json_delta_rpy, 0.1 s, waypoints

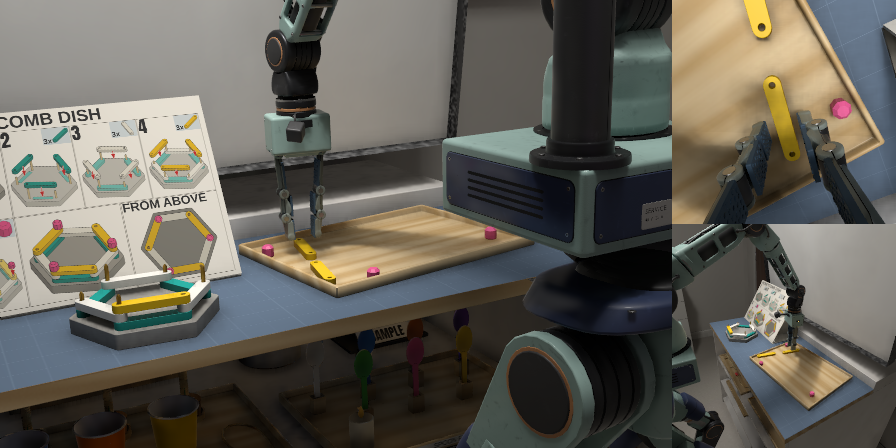R 576 115 53, 0 -1 -100, 19 98 0, 30. Base. Camera -672 683 416, 86 -43 -26, -46 -89 -4

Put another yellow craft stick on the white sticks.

{"arm": {"position": {"x": 0.0, "y": -0.4, "z": -19.1}, "rotation": {"roll": 0.4, "pitch": -0.1, "yaw": 0.4}}, "base": {"forward": -0.1, "left": -0.1, "turn_left": 0.0}}
